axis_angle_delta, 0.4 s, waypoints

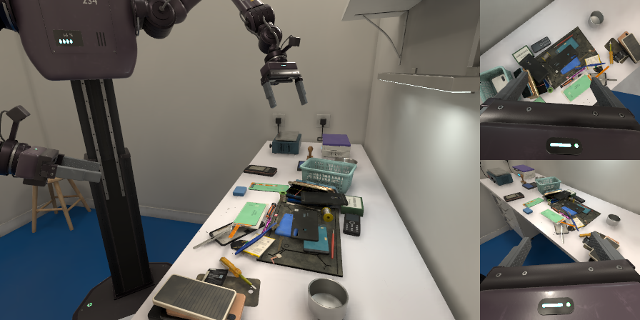R 407 -30 1020, 3 92 -38, 99 2 11, 105. L 392 513 1124, 48 0 -88, 3 -100 1, 110. Camera 1027 4 1214, -84 44 -32, 48 88 -3

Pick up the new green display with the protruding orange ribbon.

right position: 7.4 4.5 1.5; rotation: -0.05 -0.67 -0.74 15.7; gripper: 9.9
left position: 0.3 -4.5 -8.0; rotation: 0.24 0.51 -0.83 16.1; gripper: 9.8
